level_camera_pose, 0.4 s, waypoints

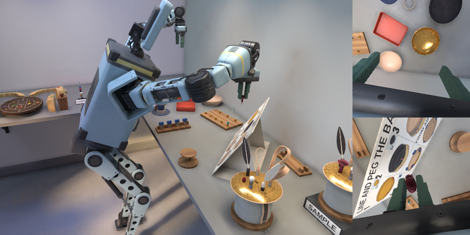R 305 443 1135, -1 100 -1, -97 -1 -24, 19. L 26 353 1872, 0 100 0, -26 0 97, 110. Base. Camera 774, 0 44 90, 100 -1 0
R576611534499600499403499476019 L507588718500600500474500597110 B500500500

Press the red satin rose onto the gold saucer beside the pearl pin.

R579610496500600498402499481009
